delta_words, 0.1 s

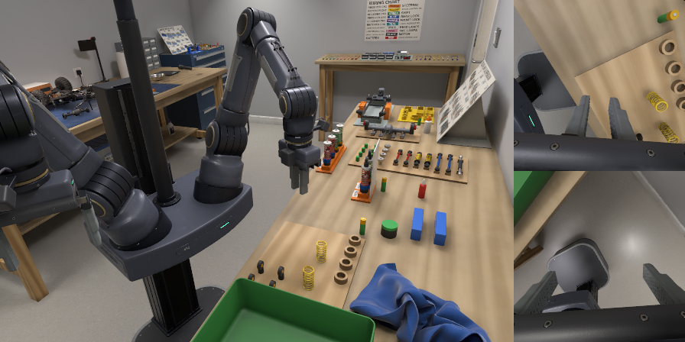R -345 335 426, 1 100 0, -92 1 -40, 110. L 80 444 768, 0 100 1, 54 1 -84, 24. Base. Camera 589, -3 45 89, 100 7 0

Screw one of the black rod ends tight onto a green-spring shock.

R right 0 tipaway 0 L left 30 down 1 near 42 ccw 9 B500500500
